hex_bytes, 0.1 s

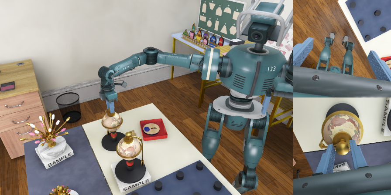R -194 703 957, 0 100 0, 53 0 -85, 30. L 460 467 606, 0 100 0, -96 0 28, 110. Base. Camera 1723, 0 55 83, 100 1 0

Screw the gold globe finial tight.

800800800800800800B96800800800800800800000800800800
